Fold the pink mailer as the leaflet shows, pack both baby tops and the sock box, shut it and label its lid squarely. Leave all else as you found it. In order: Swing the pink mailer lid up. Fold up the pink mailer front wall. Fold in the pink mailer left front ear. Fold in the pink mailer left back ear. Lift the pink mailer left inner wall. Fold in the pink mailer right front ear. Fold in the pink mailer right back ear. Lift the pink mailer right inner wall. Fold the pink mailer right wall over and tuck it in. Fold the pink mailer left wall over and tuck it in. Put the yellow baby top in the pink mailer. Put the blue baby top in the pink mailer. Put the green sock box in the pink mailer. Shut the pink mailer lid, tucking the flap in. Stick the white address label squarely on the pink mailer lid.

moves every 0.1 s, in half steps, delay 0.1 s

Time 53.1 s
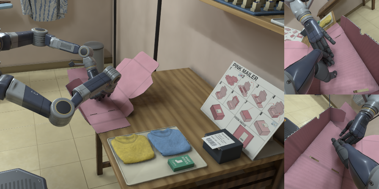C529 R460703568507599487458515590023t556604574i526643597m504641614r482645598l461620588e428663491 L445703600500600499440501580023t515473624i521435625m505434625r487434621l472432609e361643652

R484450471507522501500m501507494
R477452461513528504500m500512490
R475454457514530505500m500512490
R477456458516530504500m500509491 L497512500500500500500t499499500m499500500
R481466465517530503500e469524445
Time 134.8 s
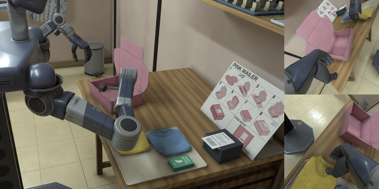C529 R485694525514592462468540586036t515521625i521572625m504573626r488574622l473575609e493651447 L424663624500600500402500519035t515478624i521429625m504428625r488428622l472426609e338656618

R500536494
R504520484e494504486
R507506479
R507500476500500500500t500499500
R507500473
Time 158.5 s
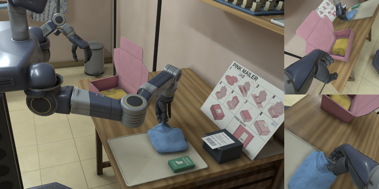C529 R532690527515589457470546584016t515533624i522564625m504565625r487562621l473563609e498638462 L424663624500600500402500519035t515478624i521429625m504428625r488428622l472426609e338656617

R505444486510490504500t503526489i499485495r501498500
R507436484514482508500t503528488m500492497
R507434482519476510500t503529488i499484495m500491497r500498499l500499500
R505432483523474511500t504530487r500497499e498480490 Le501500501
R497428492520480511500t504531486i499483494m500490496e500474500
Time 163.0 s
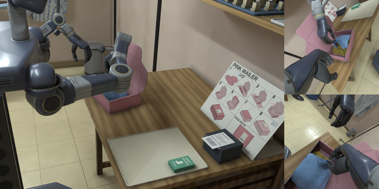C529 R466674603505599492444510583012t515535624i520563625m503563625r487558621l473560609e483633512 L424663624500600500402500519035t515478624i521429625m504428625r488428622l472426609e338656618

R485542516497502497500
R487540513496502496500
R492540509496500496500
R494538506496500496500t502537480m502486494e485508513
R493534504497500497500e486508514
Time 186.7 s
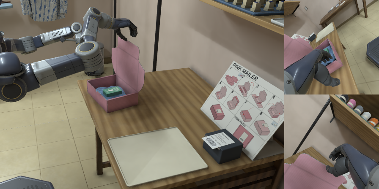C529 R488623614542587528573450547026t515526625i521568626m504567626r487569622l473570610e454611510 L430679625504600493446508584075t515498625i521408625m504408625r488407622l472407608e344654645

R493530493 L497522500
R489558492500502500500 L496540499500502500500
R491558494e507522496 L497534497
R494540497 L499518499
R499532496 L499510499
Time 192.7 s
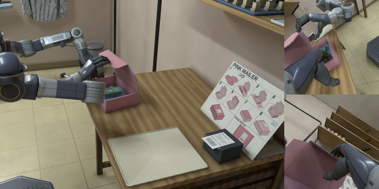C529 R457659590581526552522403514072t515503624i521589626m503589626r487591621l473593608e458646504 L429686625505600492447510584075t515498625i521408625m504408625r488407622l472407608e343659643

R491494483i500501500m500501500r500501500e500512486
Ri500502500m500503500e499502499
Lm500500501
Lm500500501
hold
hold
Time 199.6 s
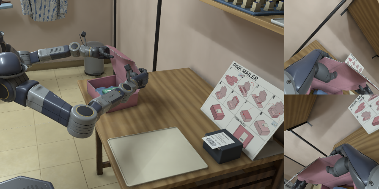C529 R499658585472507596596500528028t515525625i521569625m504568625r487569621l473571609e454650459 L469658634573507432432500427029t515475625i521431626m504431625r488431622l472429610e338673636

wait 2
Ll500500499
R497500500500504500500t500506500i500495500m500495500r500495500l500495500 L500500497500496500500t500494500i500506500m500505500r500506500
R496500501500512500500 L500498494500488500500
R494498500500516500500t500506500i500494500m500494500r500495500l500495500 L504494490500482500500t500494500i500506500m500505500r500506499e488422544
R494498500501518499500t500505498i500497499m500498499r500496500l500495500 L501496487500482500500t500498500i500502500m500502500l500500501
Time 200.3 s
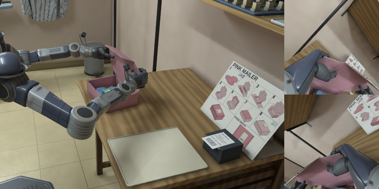C529 R499658585474507596597500526023t515528625i521566626m504566626r487566621l473569609e454652459 L469658634574507433433500425023t515472625i521434626m504434625r488434622l472429609e337671638

R493498502501518499500t502519494i499490497m500495498r500495500l500498500 L501500479497488500500t501490497i500506498m500503499r500505500l500501501e521318553
R493498502500516500500t503528488i499485495m500493497r500495500l500499500e492530509 L496502490497486500500t503475490i499513495m500506497e546308525
R494500503500516500500t504532484i499483493m500491496l500498500e485546519 L493500504500482500500t504466483i499519492m500510496r500500501l501502500e548354499
R494500503500518500500t503521489i500489495m500495498r501495498 L494500509500480500500t503476488i499512495m500507497r500502500l500502500
R497500500500524500500t502517493i500489496r501495498 L497500503500476500500t503481491m500503499l500503500
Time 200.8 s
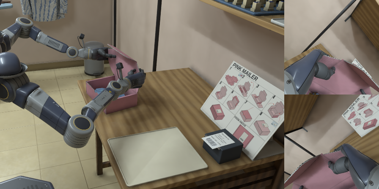C529 R498658586491507599600499509000t516543621i520556624m504558623r487559622l473564609e450664461 L470658632584507446446500416000t516457621i521444623m504442623r488441622l472429609e342628648

R496500499501530501500t501512495i500492497m500497499l500498500 L497500500500468500500t502484493i500511496r500504499
R494500500501534501500t500507498i500495499m500498500r500498499l500499500 L497500497499464501500t502487495i500509497m500502500r500504498
R494500500501536501500t500502499i500498499m500499500 L498500493499464501500t501492497i500506498m500501500r500503499
R496500501501530501500t500499500i500499499m501500500r500499500 L504510479499474501500t500497499i500504499m500500501r500502499e527548498
R496500501501520501500t499497501i500500499m500501500 L507512473499486501500t500500501i500502499e482642516
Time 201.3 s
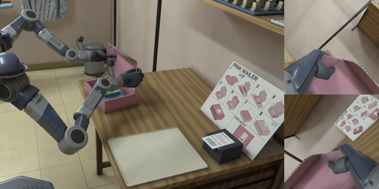C529 R498658586518507598598499482001t516542622i521557625m504558625r487559622l473562609e441681471 L470658633596507472472500404000t516458621i521443624m504442624r487442622l472431609e353618644

R494500503501514501500t499496502i499500500 L501502493499488501500t499504502i500502500m500499500e456692508
R493500507501512501500t500497502i500497500r500497499 L499496504499486499500t498506502i500502499r501502499e470652491
R494500509501512501500t500500501i500495499m500498499 L500498503499486499500t498506502e501584482
R493500507501510501500i500496498l499500500 L500498494499488499500t498504501i500500499m500499501r501500500e511544486
Rt500499500i500499499m500499499 L500498494t498503501r500499500
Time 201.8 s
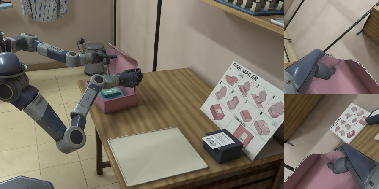C529 R499658586532507594595500468005t516540623i521559625m504560625r487560622l473563609e439685478 L470658633599508486486501401005t516462623i521442625m504440624r488442622l472432609e347651645

R493500507500502500500t500497501 Lt499502500i500501500
Rt500496501i500499500m501500500r501498499 Lt500499500i500502500r499501500l500499500
Rt500498500i500497499
R494498506501498501500t499500500i500498499 L500498497499502499500
R494498506501490501500t500501500i500499500m499500500r499500500 L499498496500508500500t500500499i500500499r501500500l500501500
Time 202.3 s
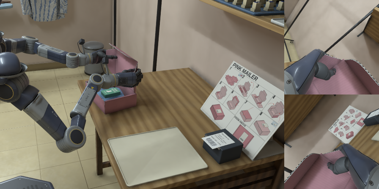C529 R499658586535507593594500465007t516538623i521559625m504560625r488560622l472563609e438686479 L470659633599508489489500401008t515464624i521442625m504439625r487441622l473431609e348653644

R494498503501482499500t500500501i500502500m499501500r499501500l500501500 L497498497500516500500t500501500i500498500m500499500r501498500l500499500
R493498499501478499500t500498500i500503500m499502500r500502500l500503500 L494498500499520499500t500503500i500497500m500497500r501497500l500498500
R496500490500480500500t500496500i500504500m500504500r500504500l500504500 L487498504499520499500t500505500i500496500m500496500r500496500l500497500
R501502473500486500500t500493500i500505500m500505500r500505500l500504500 L475502517500514500500t500506500i500495500m500495500r500494500l500496500
R508506455500492500500t499486501i500508500m500508500r500510500l500507500 L462504527500506500500t500511501i500491501m500492500r500490500l500493500
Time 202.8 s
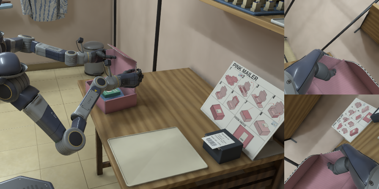C529 R498658585521507597598500479011t516537623i521562625m504562625r487562622l472566609e439684472 L469659633596508475475500403013t515466623i521439624m504437625r488438622l472428609e341652646

R510506440t499485501i500507500m500507500l500508500e486492445 L451506536i500492501m500493500r500491500l500493500
R510506429t499491501i500505501e482490438 L443508545i500494501l500498500
R510506412l500502500e475486425 L429506551t500503500l500503500
R506504411e472480423 L424502546l500504500e416500491
R502502443r500500499e482484452 L451500528i500499500e449496495
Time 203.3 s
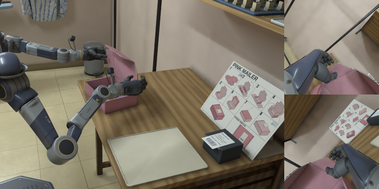C529 R501660568518507598598500482035t515521624i521571625m504571625r487572622l472575609e434682456 L454661644596508472472500404033t515477624i521429626m504428625r488428622l473423609e323654646

Re497494486 Le487496499
hold
hold
hold
R497496497 L496496499
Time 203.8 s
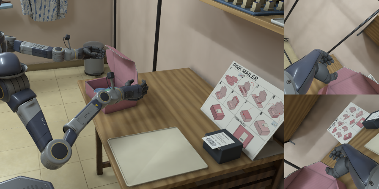C529 R502661561518507598598500482035t515522624i521571626m504571625r487572621l472575609e432680449 L449661647596508472472500404034t515478624i521428626m504428625r488428622l473425609e316653645

R497496497 L496496499
R497496497
L499498499
hold
hold
Li500499500
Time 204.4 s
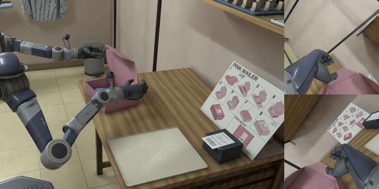C529 R501660561518507598598500482035t515522624i521571626m504571625r487572621l472575609e432680449 L448661647596508472472500404034t515478624i521428626m504428625r488428622l473425609e316653645

Lt517492500i500486500m500494502r499499500
Lt542473491i502464495m500480503r499488501l498496499
Lt550453475i504446485m500445495r498467499l495485498
Lt532440460i505447474m501432480r496440484l490464487
Lt500444459i503467478m501447475r496449480l490461480
Lt485462471i501485487r498470483l494474483
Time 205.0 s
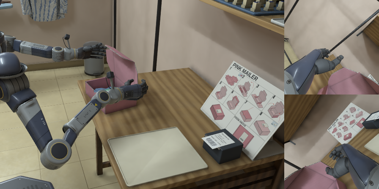C529 R501660561518507598598500482035t515522624i521571626m504571625r487572621l472575609e432680449 L448661647596508472472500404045t570433601i525372612m504374622r485390621l467407606e316653645

Lt488484488i501494494m500491491r499490492
Lt493495498m500496496r499492492l499494494
Rt501501500i500502500
Rt517508500i500510501m500507502r500501501
Rt542528491i502532497m500523505r500512502l499505500
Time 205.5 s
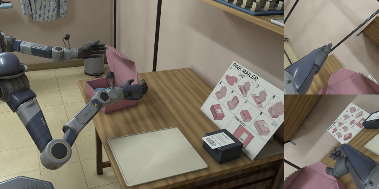C529 R501660561518507598598500482035t515522624i521571626m504571625r487572621l472575609e432680449 L448661647596508472472500404030t556396574i527356597m504347602r482356599l460377586e316653645

Rt550547475i504558482m500554497r498542497l495515498 Lt501500500
Rt532560460i505557472m501566481r496557486l490536486
Rt500556459i503531480m501552474r496552477l490537482
Rt485537473i501512490r497532478l494528481 Lt499500500
Rt489515488i501506494m500510490r499514487
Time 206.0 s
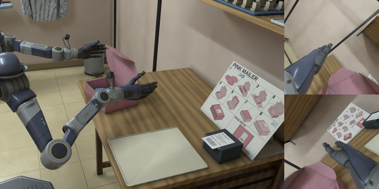C529 R501660561518507598598500482038t571587586i526637603m504643612r483631610l463609598e432680449 L448661647596508472472500404030t557397574i527356597m504347602r482355598l460377585e316653645

Rt493504499m500504496l499504495 Lt498499500
R499498501499500501500t497501500i500502497l499503496 L501498499
R500492508497500509500 L508494497494500506500e516450515
R503488514495500514500 L515492493490502513500t499500500e536386526
R505488518490500516500e528470500 L518490493489500517500e557338519
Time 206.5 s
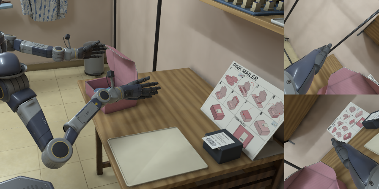C529 R501660562518508598598503482029t556604575i526641600m504653602r482645597l461619590e434678449 L449660647596509472472498404029t556396574i527356597m504347602r482355597l460377585e318648646

R507486521489502520500e555432509 L513488498492498514500e561342503
R507482527486502526500 L504488501t501500500e541402492
R505484521489502520500 Le520466494
R499490510
hold
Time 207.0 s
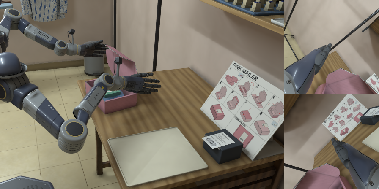C529 R503657568516521596596519480029t556604574i526641600m504653602r482645597l461620589e448660452 L452659646594516471473489404030t556396574i527356597m504347602r482355597l460377585e328619648

L499498499t501500500
hold
Lt499500500
L500500500t497499500
R500500500 L500502500t496499500
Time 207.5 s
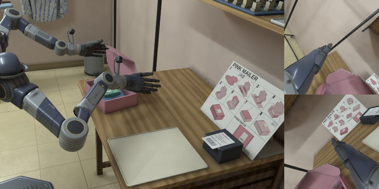C529 R503657568516522596596519479029t556604574i526641600m504653602r482645597l461620589e448659452 L452659646594516471472490404030t557397574i527356597m504347602r482355597l460377585e328618648

Lt499500500
L499498499500498500500
R497500500 L499498499
Rl499503497
hold
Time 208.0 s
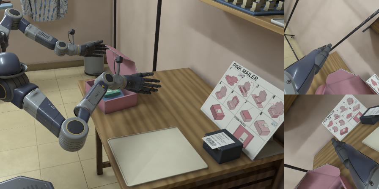C529 R503657568516522596596519479029t556604574i526641600m504653602r482645597l461620589e448660452 L453659646595516472473489404030t555396574i527356597m504347602r482355597l460377585e329619648

R499498499 L500496497500502500500
Rl500502497 L507488493499506496500
L511480489500510492500
Rl500500499 L515474484501514490500e496528504
L517470483500518489500e500526503
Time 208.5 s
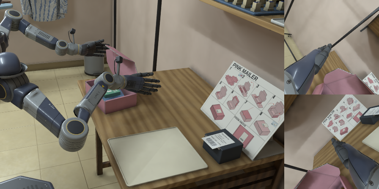C529 R503657568516522596596519480029t556604574i526641600m504653602r482645597l460623585e448660452 L454657645594514469470490405030t555396574i527356597m504347602r482355597l460377585e328621648

L517470483501520487500e500532503
L515472487503520491500e497540503
L513476493504520493500e494546503
Re501498501 L508484500506518497500e496550501
L504496513506512503500e496552499
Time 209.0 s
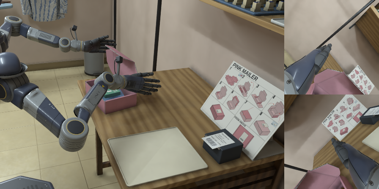C529 R503657568516522596596519480029t556604574i526641600m504653602r482645597l460623585e448659452 L459649641587506451451496413030t555396574i527356597m504347602r482355597l460377585e327630649

L500506525506508506500e496550496
L498516537507502510500e496550496
L494526550506496514500e497546494
L490530557504492515500e498544493
L485534561503488517500e498540493
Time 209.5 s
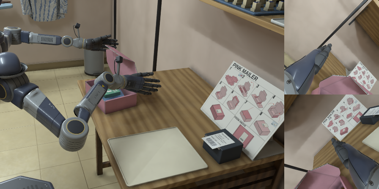C529 R504657568516522596596519479029t556604574i526641600m504653602r482645597l460623585e448659452 L460651648583514447446497416030t555396574i527356597m504347602r482355597l460377585e325643648

L484534562503486517500e497536492
L483534558502484516500e501530493
L484528548499486513500e500522494
L485520536499490510500e501516496
L489512523500492506500e503510497
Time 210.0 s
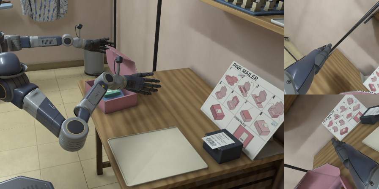C529 R503657568516522596596519479029t556604574i526641600m504653602r482645597l460623585e448659452 L455663666586528458459489409030t555396574i527356597m504347602r482355597l460377585e324652646

L494504509
hold
hold
hold
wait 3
R503492511493500513500 L515484467492496511500e523496502
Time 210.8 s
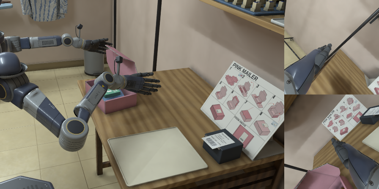C529 R503657568516522596596519479029t556604574i526641600m504653602r482645597l460623585e448659452 L454665669587530461463488408030t555396574i527356597m504347602r482355597l460377585e323654646

R507484524486500523500 L529468442482490522500e544484506
R508480530485500527500 L533462434478486523500e557464510
R506480528485502527500 L533464434478486523500
R506480528485502527500 L533464434479486524500
R506480528483500529500 L533464434478488526500
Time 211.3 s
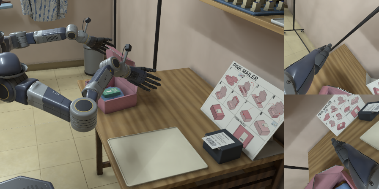C529 R505654575511536593590537475029t556604574i526641600m504653602r482645597l460623585e456643459 L462657654584540463476466409030t555396574i527356597m504347602r482355597l460377585e334647648

R508480530483500529500 L534464436476488524500e576438493
R506482528486500526500 L530468440479488522500e573440488
R502488516492500514500 L518478462489494514500
hold
hold
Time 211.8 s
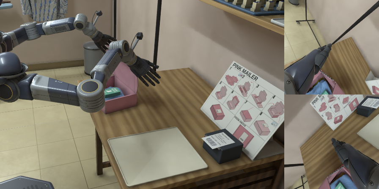C529 R507650581502548588580552470029t556604574i526641600m504653602r482645597l460623585e460632472 L469650641579549464493448415030t555396574i527356597m504347602r482355597l460377585e351633646

R497498500500500500500
hold
L499500499
hold
hold
R486496520 L514498477
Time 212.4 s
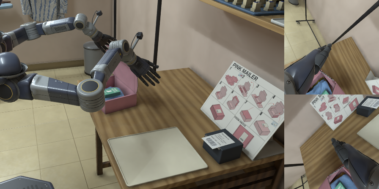C529 R507650581502548588580552470029t556604574i526641600m504653602r482645597l460623585e460632473 L469650641579549463492449415030t555396574i527356597m504347602r482355597l460377585e351633646

R474496541e506488540 L526496456
R468498539e505490532 L520498453
R466498523e502494518 L505498460
R459496511e500494506 L489496459
R455496504l500499501 L482494458l500502502
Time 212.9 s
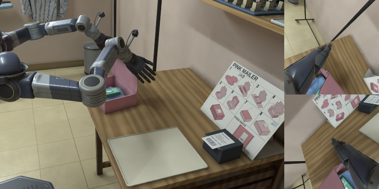C529 R501650589502548587580551470029t556604574i526641600m504653602r482645597l460623585e461630478 L473650632579549464492449415030t555396574i527356597m504347602r482355597l460377585e357632644

R453496505l500499501 L484494456l500502502
R455496509 L488496455l500502501e504492499
R455498518l500499501 L496498452l500500499e514488494
R459498525 L502498452
R464498529 L509498453l500501501
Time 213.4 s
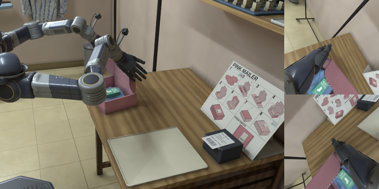C529 R489650590502548587580551470029t556604574i526642600m504653602r482645597l460623584e461628478 L470650621579549464492449414030t555396574i527356597m504347602r482355597l460378585e357631644

R468496530l501500501 L512496459l500501501
R479498519t499501500 L509498473
Rl501500502 Lt502500500l501500501
R492498506l500500501 Lr501501501
Ri501502497 Lt499500500
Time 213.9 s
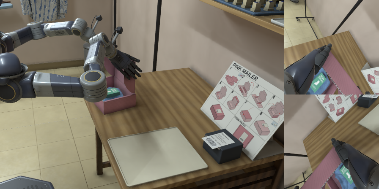C529 R484650595502548588580551470029t556604574i526642599m504653602r482645597l460623585e461628483 L472650614579549464492449415030t556396574i527356597m504347602r482355597l460378585e362630642

Rt501500500l500499501 L501498493l500499500
R487500502l501497503 L497500489
R473504493501496501500t501500500i500502496l501498502e500500492 L483504480497504497500t500500501
R462510488504494501500t499501500i500502496l500501499 L471510472497506497500t502500501r499499499l500499499
R456516485t501500500i499502496 L466516469t500500501i499503503l499500499
